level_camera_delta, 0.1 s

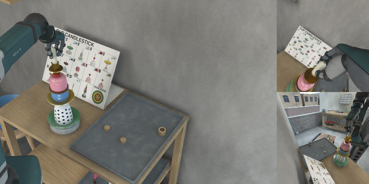R -313 723 1100, -17 98 12, 50 -2 86, 14, tips 15 29 124, 24 60 126, 6 57 125. Base. Camera 1121, 2 64 77, 100 -3 0

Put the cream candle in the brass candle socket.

R500502500500500500508t500495500i500505500m500506500 B500500500
